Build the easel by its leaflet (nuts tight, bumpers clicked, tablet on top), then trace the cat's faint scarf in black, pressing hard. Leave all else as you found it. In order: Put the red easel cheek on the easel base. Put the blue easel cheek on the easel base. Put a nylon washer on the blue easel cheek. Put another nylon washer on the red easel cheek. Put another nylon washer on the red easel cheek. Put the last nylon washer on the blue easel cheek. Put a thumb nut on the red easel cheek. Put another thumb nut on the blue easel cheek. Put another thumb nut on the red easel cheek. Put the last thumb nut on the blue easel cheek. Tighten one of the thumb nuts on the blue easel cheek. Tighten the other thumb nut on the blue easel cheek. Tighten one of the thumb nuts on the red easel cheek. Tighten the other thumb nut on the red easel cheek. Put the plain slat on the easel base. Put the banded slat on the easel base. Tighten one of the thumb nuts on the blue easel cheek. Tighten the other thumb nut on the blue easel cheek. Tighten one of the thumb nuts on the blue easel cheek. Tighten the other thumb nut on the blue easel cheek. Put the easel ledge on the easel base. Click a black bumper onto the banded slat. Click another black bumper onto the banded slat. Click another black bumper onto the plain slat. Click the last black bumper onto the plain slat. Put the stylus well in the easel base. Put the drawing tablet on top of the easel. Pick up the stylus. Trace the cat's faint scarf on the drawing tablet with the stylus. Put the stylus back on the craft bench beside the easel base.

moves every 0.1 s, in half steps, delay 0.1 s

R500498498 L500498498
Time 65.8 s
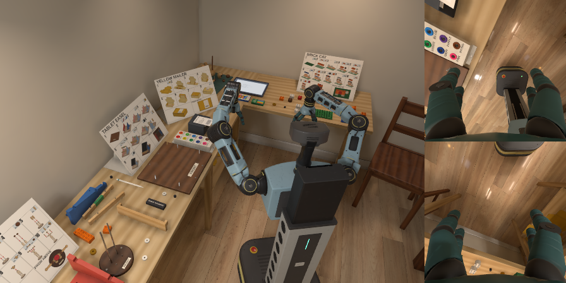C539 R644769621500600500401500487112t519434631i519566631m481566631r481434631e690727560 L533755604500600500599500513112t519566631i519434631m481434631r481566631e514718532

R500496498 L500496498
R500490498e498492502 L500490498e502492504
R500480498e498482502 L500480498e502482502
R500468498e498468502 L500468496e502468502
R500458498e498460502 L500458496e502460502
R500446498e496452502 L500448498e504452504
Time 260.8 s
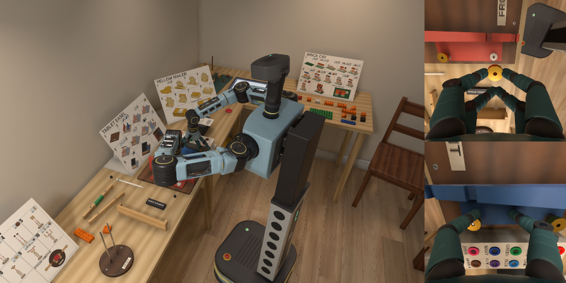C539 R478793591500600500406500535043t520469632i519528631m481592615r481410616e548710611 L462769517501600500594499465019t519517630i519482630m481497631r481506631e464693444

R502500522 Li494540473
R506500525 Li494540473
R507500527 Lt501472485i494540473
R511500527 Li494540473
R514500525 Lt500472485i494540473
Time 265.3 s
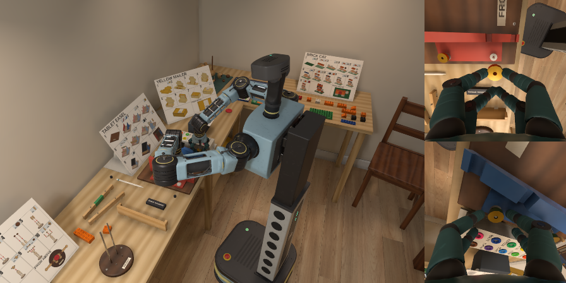C539 R487791590497597526401501487033t518475631i519525631m481536631r481462631e547704612 L462769518501600500594499465019t519517630i519482630m481497631r481506631e464693444

Rm500495500r500511500 Li495540473
Rm500495500r500506500 Li495540474
Rt500507499i500488497m500488497r500512497 Li495540474
Rt500500501i500500499m500498500r500502500 Li496540474
R504498500i500502500 Li496540474
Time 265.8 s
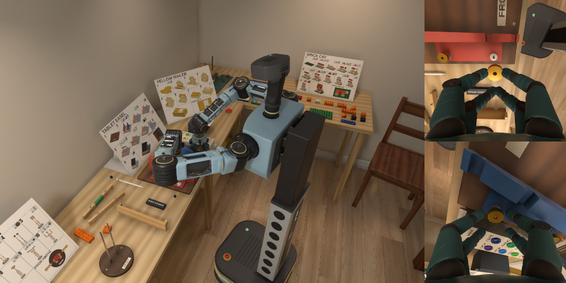C539 R487791590497597526401500487030t518477631i519523631m481524631r481476631e547704612 L462769518501600500594499465019t519517630i519482630m481497631r481506631e464693444

Rt500497501i500505501 Li496540474
Ri500502501r500498500 Li496540474
Li496540474
Li496540474
Li496540474
Li496540474
R502498502t500506500i500495500m500495500r500505500 Li496540474
R501498506 Li496540474
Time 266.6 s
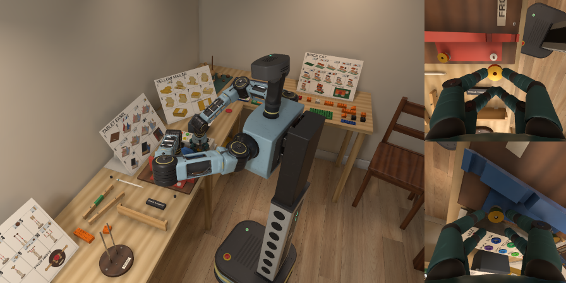C539 R487791590497597526401500487031t518477631i519524631m481524631r481476631e547704612 L462769518501600500594499465019t519517630i519482630m481497631r481506631e464693444

R499498510500502502500t500506500i500495500m500495500r500505500 Li496540474
R499500508500504502500t500506500i500499500m500495500r500505500 Li496540474
Rt500501500m500495500r500505500 Li496540474
R502500502500504500500t500501499m500495500r500505500 Li496540474
Rm500495500r500505500 Li496540474
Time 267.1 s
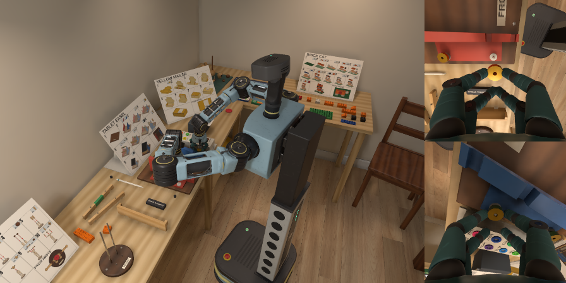C539 R487791591497597526401500489024t518481632i519521631m481516631r481484631e548704612 L462769518501600500594499465019t519517630i519482630m481497631r481506631e464693444

Rm500495500r500505500 Li496540474
R502498500500502500500m500495500r500505500 Li496540474
R502498500500504500500m500495500r500505500 Li496540474
Rm500495500r500505500 Li496540474
Rm500495500r500505500 Li496540474
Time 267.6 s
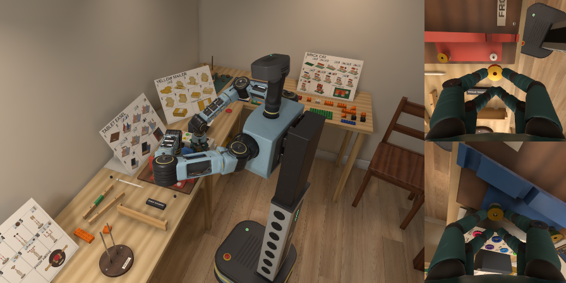C539 R486791591498597526400500491024t518481631i519521631m481509631r481491631e547704612 L462769518501600500594499465019t519517630i519482630m481497631r481506631e464693444

R502498500500508502500i500499500r500503500 Li496540474
R504498500500522502500t500511496i500484494m500486493r500513493 Li496540474
R506498501500534500500t500522490i500468484m500472480r500528481 Li496540474
R508500501500542500500t500531482i500457471m500462466r500538467 Li496540474
R508498499500544500500t500530483i500459472r500537468 Li496540474
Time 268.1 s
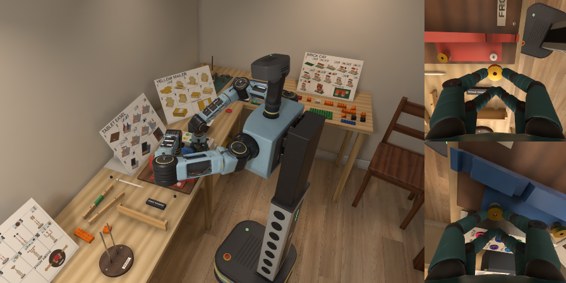C539 R487791591502597526400500507019t518482630i519518630m481504630r481495630e547705611 L462769518501600500594499465019t519517630i519482630m481497631r481506631e464693444

R508498499500546500500m500464469 Li496540474
R508498499500546500500t501529484e491504489 Li496540474
R506498499500546500500 Li496540474
R506498499500542500500 Li496540474
R506498499500532500500 Li496540474
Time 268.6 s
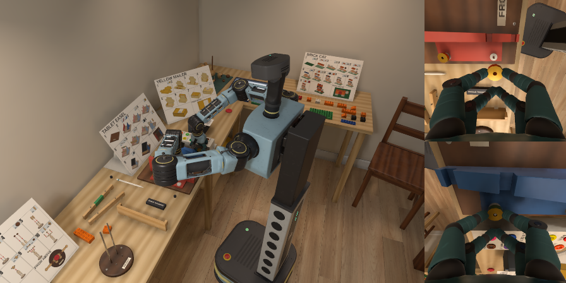C539 R489791591510597524408500539019t518483630i519518630m481504630r481495630e546706609 L462769518501600500594499465019t519517630i519482630m481497631r481506631e464693444

R504498498500524500500 Li496540474
R504498498500518500500 Li496540474
R504498498500516502500 Li496540474
R504498500500516502500 Li496540474
R504498500500516500500 Li496540474
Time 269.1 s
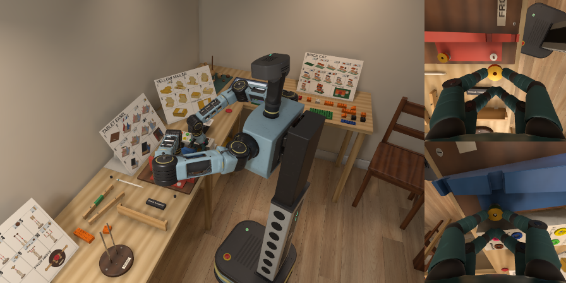C539 R489791591513597522413500550019t518483630i519518630m481504630r481495630e545707609 L462769518501600500594499465019t519517630i519482630m481497631r481506631e464693444

R504498500500518500500 Li496540474
R502498498500518500500 Li496540474
R500498496500516502500 Li496540474
R501498494500516500500 Li496540474
R501496494500516500500 Li496540474
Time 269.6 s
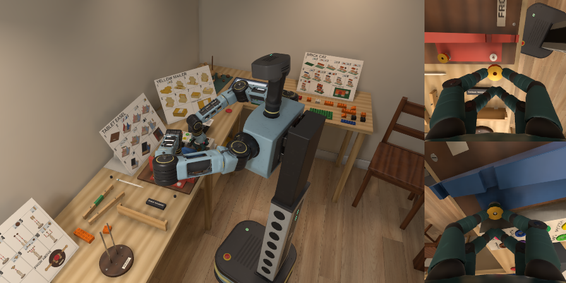C539 R490791591516597521420500561018t518483630i519517630m481504630r481495630e545708609 L462769518501600500594499465019t519517630i519482630m481497631r481506631e464693444

R501496494500520500500 Li497540474
R501498494498528502500 Li497540474
R501498494498532502500 Li497540474
Li497540474
R499496494 Li497540474
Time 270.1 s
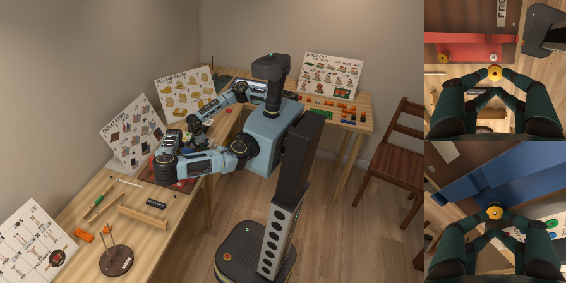C539 R491791591519597517432500574018t518483630i519517630m481504630r481495630e545709609 L462769518500600500594500465019t519517630i519482630m481497631r481506631e464693444

Li497540474
Li497540474
R497496494500502502500 Li497540474
Li497540474
Li497540474
R500498498500500500500 Li497540474
Ri499461474 Li497540474
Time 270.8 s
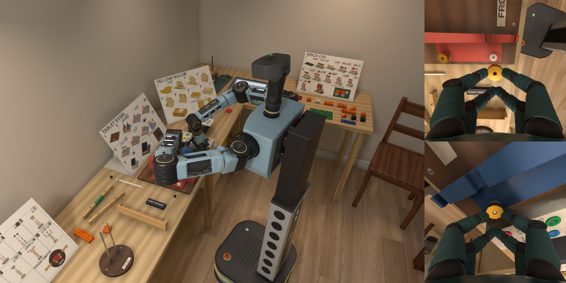C539 R491791591520596518433500575016t518484630i519516629m481504630r481495630e546709609 L462769518500600500594499465019t519517630i519482630m481497631r481506631e464693444

Li497540474
Li497540474
R495498493 Li497540474
Rt500521490i499470483m500471478r500530478 Li497540474
R493496491500498502500t500507497i500489495m500490494r500510494 Li497540474
R489496491498496502500t500499500i500501500m500502500r500498500 Li497540474
R489496491498494502500t500497500i500503500m500505500r500495500 Li497540474
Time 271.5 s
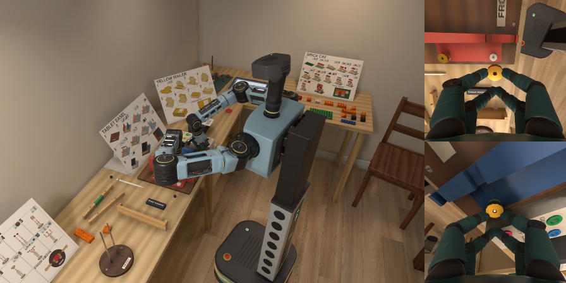C539 R491791591520596518433500574018t518483630i519516630m481506630r481494630e546709609 L462769518500600500594499465019t519517630i519482630m481497631r481506631e464693444

R493496491498492502500t500496500i500504500m500506500r500493500 Li497540474
Rt501492500i500509500m500518500r500483500 Li497540474
R500498498500494500500t501491501i500510501m500516501r500484501 Li497540474
R502498500500494500500t501494501i500507501 Li497540474
R502500502500490500500t500501501i500500501 Li497540474
